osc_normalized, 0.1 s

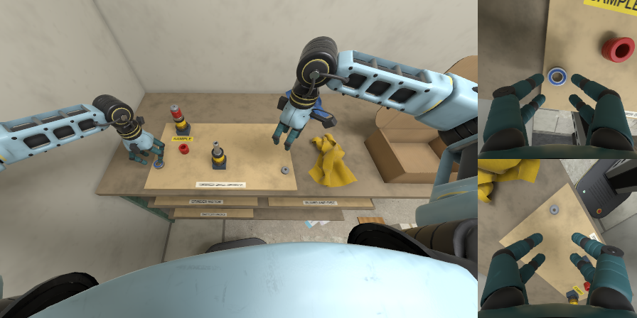R 409 -202 207, 0 0 -100, -71 71 0, 41, tips 18 -29 130, 19 29 131, -19 28 131, -19 -28 131. L 490 264 80, 0 0 -100, 0 -100 0, 39, tips 18 28 131, 19 -27 131, -19 -27 131, -19 27 131. Base. Camera 122 -10 587, 52 -8 -85, -15 -99 0

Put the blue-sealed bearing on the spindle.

[0.000, 0.000, 0.000, 0.000, 0.000, 0.000, 0.26, 0.000, 0.000, 0.000, 0.000, 0.000, 0.000, 0.000, 0.000, 0.000, 0.000, 0.000, 0.000, 0.001, 0.003, -0.058, 0.000, 0.000, 0.000, 0.31, 0.000, 0.000, 0.000, 0.000, 0.000, 0.000, 0.000, 0.000, 0.000, 0.000, 0.000, 0.000, 0.000, 0.000, 0.000]
